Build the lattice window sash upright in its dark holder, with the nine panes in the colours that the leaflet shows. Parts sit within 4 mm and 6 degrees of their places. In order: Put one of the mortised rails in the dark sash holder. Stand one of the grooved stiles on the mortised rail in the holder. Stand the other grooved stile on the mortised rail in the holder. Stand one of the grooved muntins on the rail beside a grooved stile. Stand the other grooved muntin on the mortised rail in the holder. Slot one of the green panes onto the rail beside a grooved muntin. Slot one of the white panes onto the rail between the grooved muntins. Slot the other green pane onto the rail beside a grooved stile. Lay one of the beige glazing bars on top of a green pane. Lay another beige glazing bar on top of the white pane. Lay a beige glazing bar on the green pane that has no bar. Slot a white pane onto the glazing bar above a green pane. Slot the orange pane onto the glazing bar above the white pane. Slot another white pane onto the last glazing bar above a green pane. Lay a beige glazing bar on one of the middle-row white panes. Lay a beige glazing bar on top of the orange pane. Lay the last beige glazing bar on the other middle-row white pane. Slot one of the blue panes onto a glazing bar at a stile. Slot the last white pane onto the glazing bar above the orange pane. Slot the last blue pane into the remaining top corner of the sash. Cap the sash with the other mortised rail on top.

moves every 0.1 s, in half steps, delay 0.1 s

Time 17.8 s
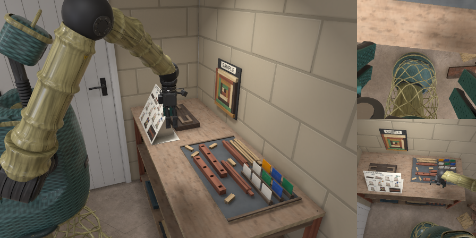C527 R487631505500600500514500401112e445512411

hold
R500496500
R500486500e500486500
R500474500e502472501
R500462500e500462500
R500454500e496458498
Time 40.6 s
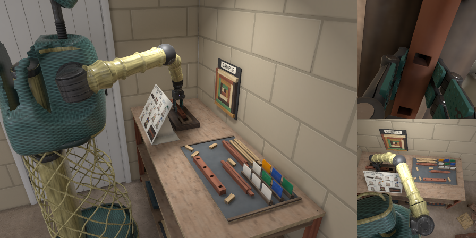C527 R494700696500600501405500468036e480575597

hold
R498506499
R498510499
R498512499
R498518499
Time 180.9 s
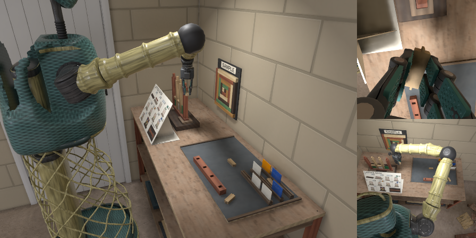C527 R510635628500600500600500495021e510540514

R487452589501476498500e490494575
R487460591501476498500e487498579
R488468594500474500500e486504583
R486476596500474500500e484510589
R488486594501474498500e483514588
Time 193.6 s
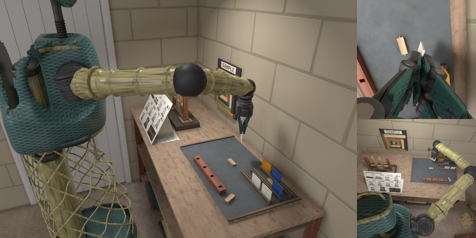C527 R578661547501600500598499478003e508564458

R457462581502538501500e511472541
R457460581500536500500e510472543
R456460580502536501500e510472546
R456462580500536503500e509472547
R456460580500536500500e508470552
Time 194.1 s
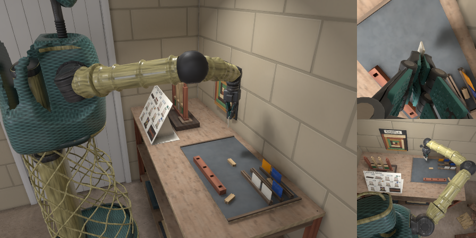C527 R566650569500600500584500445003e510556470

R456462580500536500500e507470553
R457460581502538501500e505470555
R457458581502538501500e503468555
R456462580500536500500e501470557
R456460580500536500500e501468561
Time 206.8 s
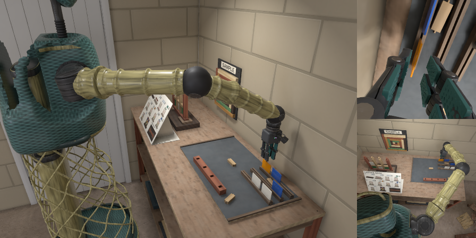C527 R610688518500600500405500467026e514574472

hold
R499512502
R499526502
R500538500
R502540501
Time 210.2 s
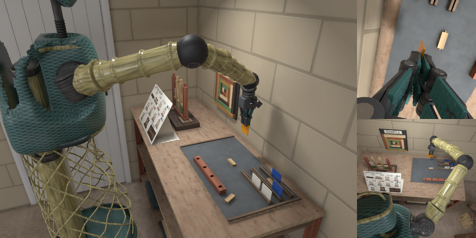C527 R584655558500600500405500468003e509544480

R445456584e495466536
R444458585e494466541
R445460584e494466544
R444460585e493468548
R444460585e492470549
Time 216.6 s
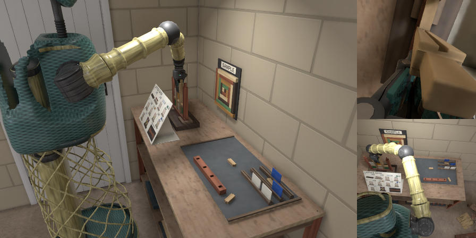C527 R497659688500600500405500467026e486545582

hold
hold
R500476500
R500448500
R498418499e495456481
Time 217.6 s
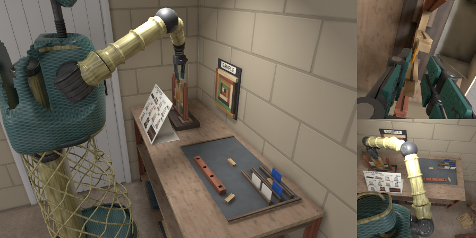C527 R500629683501600500405501468026e484527571

R539472417e526466424
R544486405e529470416
R545494403e529476414
R545496403e526480414
R543500402e525484416
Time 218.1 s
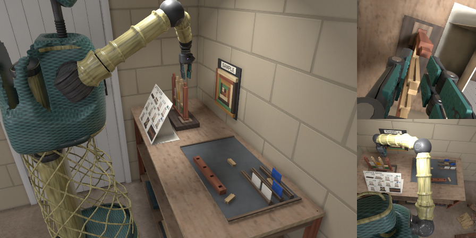C527 R511625657500600500405500467026e492519548

R544506400e522488416
R545514403e521496420
R544518405e519498421
R542522406e517500422
R544524405e516506424
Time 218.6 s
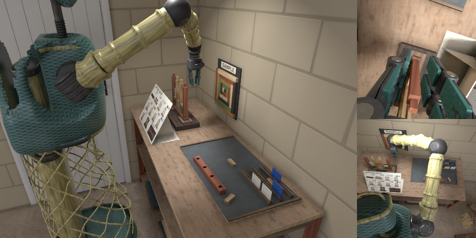C527 R524629630500600500405500467026e498518525

R544528405e515508425
R544530405e514510427
R544530405e512512426
R542530406e509516426
R542530406e508516428
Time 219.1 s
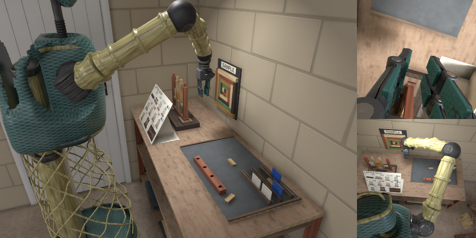C527 R536637604500600500405500467026e502521504

R544530405e505518428
R542528406e504518430
R542530406e501520430
R542530406e500520432
R544532405e499524433
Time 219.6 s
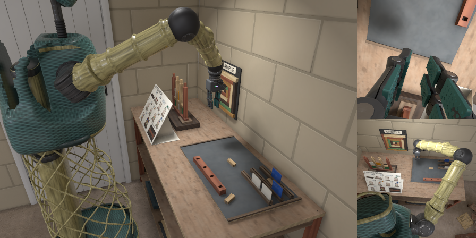C527 R548646577500600500405500467026e503527484

R544530405e497524435
R542532406e496526436
R542532406e495526441
R542534406e494528442
R541536408e493530444
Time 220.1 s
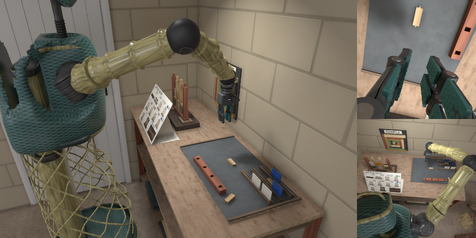C527 R561655551500600500405500467026e502535466

R541538408e494532449
R541538408e492532451
R540538409e494534455
R541540408e495536458
R541540411e495538461
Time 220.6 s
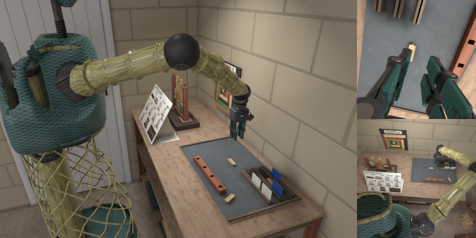C527 R573666525499600500405499467026e500545453

R541542411e494536465
R541542411e495536468
R540540412e495536471
R537542413e497538475
R534546423e499538482
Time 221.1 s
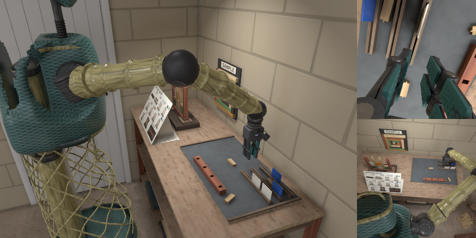C527 R584678500499600500405499467026e500556444

R528548438e503538490
R518540464
R509530482
R502514494
hold
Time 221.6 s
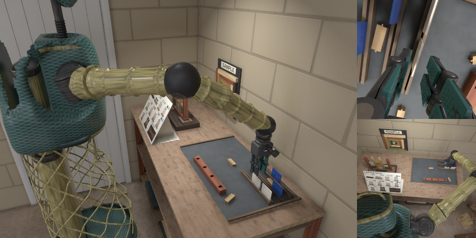C527 R589688489499600500405499467026e501563443

hold
hold
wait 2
R498496503
R499496504
hold
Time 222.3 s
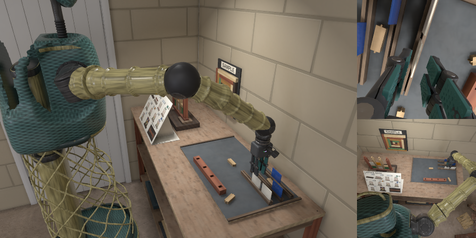C527 R589688490500600500405500467026e501563443

hold
hold
R497512500
R496526502
R499538502
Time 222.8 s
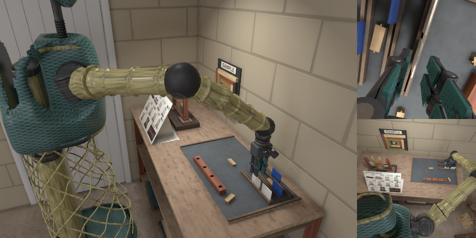C527 R589691490500600500405500467026e501564444

R500542503
R499534502e505522504
R497520500
hold
R500500500
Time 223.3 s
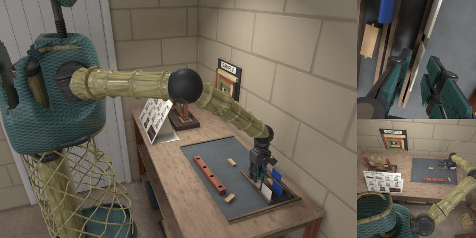C527 R589698490500600500405500467026e503568446

R499498502500500500474
R499498502
hold
hold
hold
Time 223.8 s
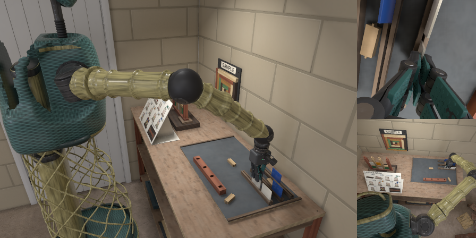C527 R589698490500600500405500467003e503568446

hold
R499488502
R499472502
R499448502
R496428505e483464482
R492416517e481456482
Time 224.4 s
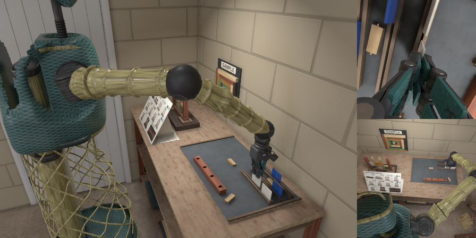C527 R589688490500600500405500467003e501562443

R484416531500500500500e483452489
R478426551e488456499
R467440568e495462509
R462448582e500458520
R460452588e502460527
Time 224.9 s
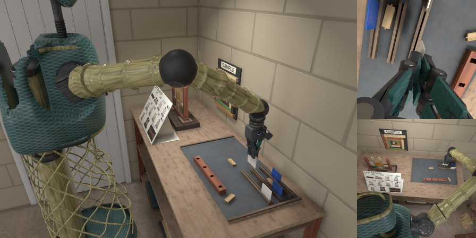C527 R582669505501600500405501467003e498550444

R458454589e504462531
R457454588e504464531
R459454589e504462534
R459456589e505464539
R459454589e504464541
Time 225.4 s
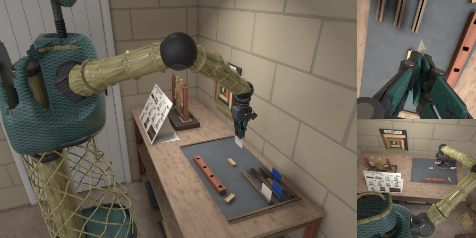C527 R570657529501600500405500468003e499539453

R459456589e504466541
R459456589e504466546
R457458591e505466549
R457458591e504468551
R457460591e504470554
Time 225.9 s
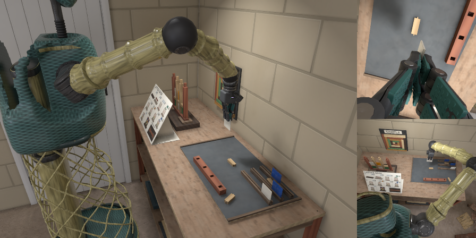C527 R558645554500600500405500468003e500529466

R459460589e503472555
R457460591e501470557
R456462590e500472558
R457460591e499474560
R457460591e498476562
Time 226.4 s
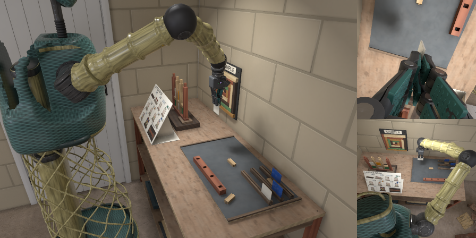C527 R547634579500600500405500468003e500521483

R457460591e497476563
R457462591e495476565
R459462589e494478566
R457462591e493480565
R459460589e490482565
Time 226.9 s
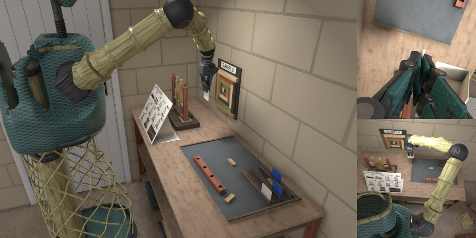C527 R535624604500600500405500467003e498515502

R457462588e488484567
R456464590e487486569
R457468591e488488571
R456472592e485490575
R457478591e485496575
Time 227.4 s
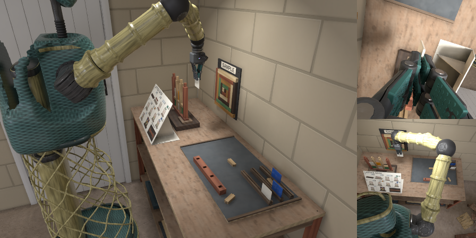C527 R523614629500600500405500468003e494511522

R458482594e484500576
R455486594e483502581
R455490594e480506581
R455496594e480510581
R457502591e480516578
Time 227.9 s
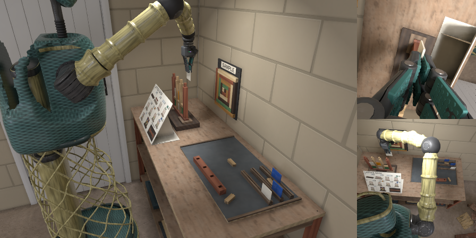C527 R510611655500600499405500468003e489512544

R464512576e483518568
R474520556e488518551
R484522533
R492520514
R498512503
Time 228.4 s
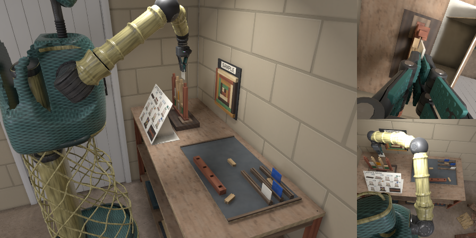C527 R504616669500600500405500467003e486516557

hold
hold
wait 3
R501500498
hold
hold
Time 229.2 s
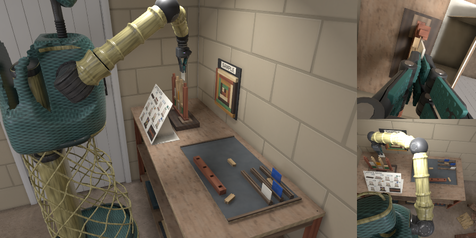C527 R504616669500600500405500467003e486516557

hold
R498506499
R498512499
R498520499
R498526499
R499530502e510518503
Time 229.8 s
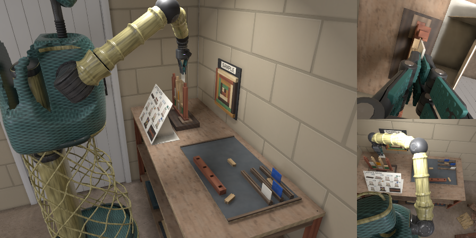C527 R504621668500600500405500468003e486518558

R499530502
R500532500
R498534499
R498542499
R500552500e510526510
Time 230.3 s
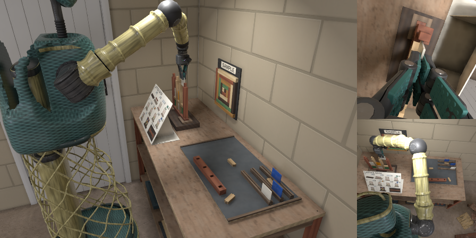C527 R504631668500600500405500467003e488522560

R500558500e514532511
R502560501
R500560500
R497562500e509534515
R499558502
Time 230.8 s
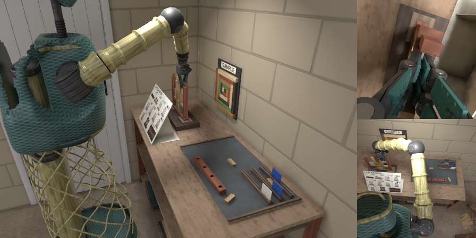C527 R504648669500600500405500467003e491531564

R500558500
R500546500
R498532499
R498514499
hold
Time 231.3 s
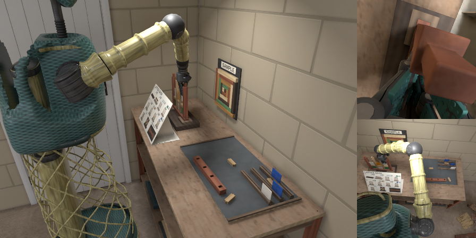C527 R504659669500600500405500467003e491536568

hold
hold
R500500500500500500534
hold
hold
hold
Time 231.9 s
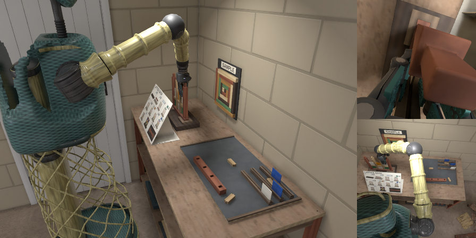C527 R504659668500600500405500467040e491536568

hold
hold
R500476500e503492490
R500448500e501478483
R500420500e492460478
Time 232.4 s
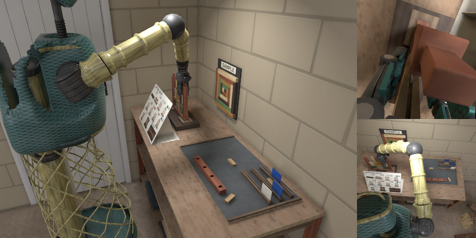C527 R504655669500600500405500468040e492534565

R498404499e488452476
R502400491e489448469
R509414482e493454464
R521438460e502464451
R529458439e512472439
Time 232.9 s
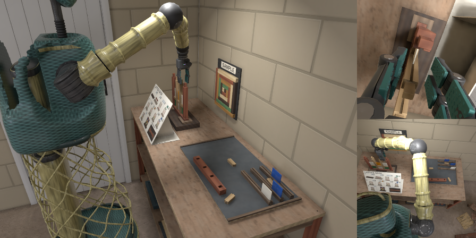C527 R505631665501600500405501467040e490521556

R540480422499498502500e518480428
R546496409e523486422
R546506404e524490417
R547510407e521494420
R546518409500498500500e519500424
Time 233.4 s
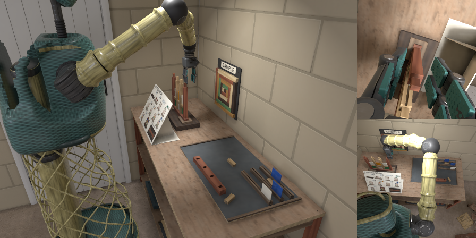C527 R517628642500600500406500467040e496517534

R544524410e518506428
R543532412e519512434
R543540415e518514438
R541548418e520520442
R541552418498498499500e519524444
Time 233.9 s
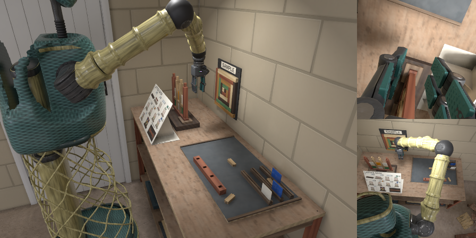C527 R530637617500600501406500466040e501520515

R540556419e518528448
R540560419e516530449
R539560421500498500500e515530451
R539558421e514532450
R540558419e514534450
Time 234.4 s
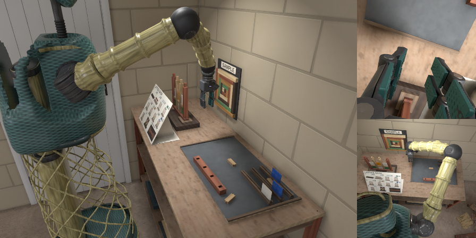C527 R541653595500600501407500464040e506529500

R540558419e512536451
R541558421e511536453
R540560419498498499500e511540453
R540558419
R540558419
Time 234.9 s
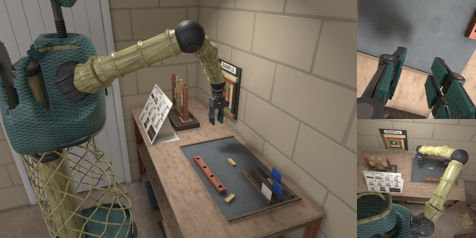C527 R552670572500600500407500463040e509540487

R540556419500500500500e506540454
R539556421e505546451
R541558418e504546455
R537558423500498500500e502542461
R533560432e503542470
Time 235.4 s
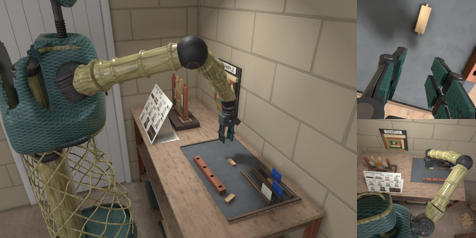C527 R564686550499600500407499463040e510552474

R526558447e505542481
R517548468500500497500e505532491
R509534482
R502516494
R500504500
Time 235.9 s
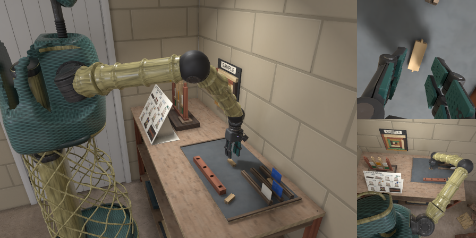C527 R569699539500600500407500462040e512560472

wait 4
R499498502
hold
R499498502
hold
hold
R499514502
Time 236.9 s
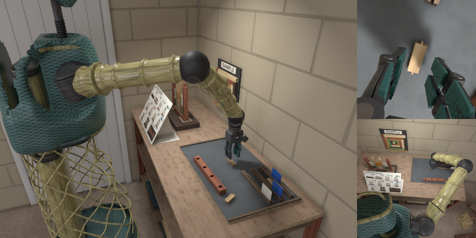C527 R569699539500600500407500462040e512560472

R499530502
R500542500
R498548499e507532508
R498538499e506530505
R500524500
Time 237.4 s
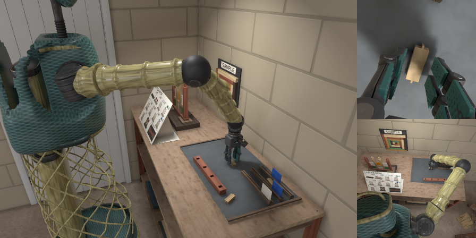C527 R569709539500600500407500462040e513567475

hold
R496502502
R497498500500500500460
hold
hold
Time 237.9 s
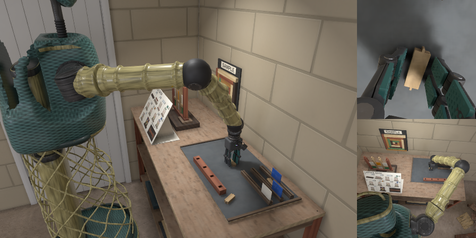C527 R569711539500600500407500462034e514567475

hold
hold
hold
R499480502
R498458503
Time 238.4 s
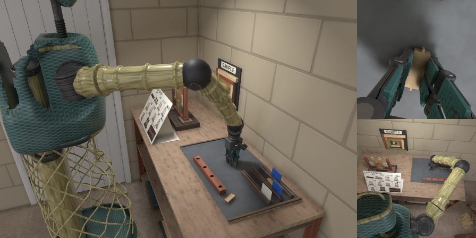C527 R569710539500600500407500462021e513566475

R495434509e490460487
R491420521e487452487
R482418539e490450503
R475422554499502502500e492448517
R470426568e494448528
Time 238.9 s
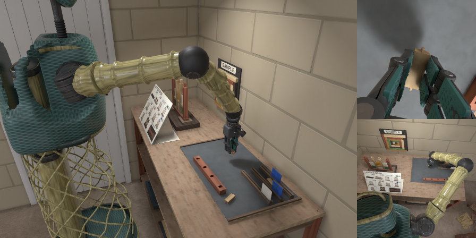C527 R566690547500600500407500463021e511553474

R465428577500502500500e494450534
R461430579e493452538
R461432579e494454541
R463436580500502503500e492458542
R462438585e494464546
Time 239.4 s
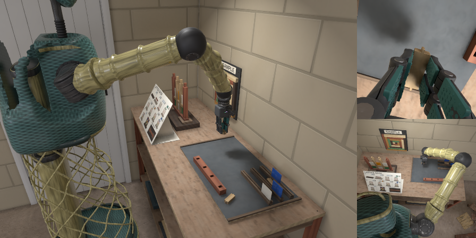C527 R555670568500600500407500464021e509539485

R461442583e493464548
R459444585e492464552
R460446588500502500500e493470555
R459450589e490472558
R460452591e491474561
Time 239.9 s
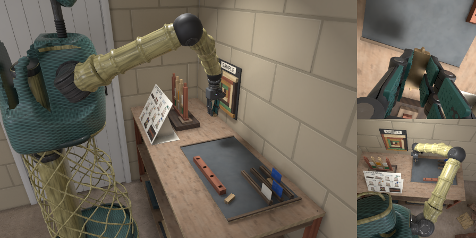C527 R544655592500600500406500465021e506530500

R459452592e489476563
R457452591e488476561
R456456590e485478562
R457454591e484480563
R459454592502502501500e484484563
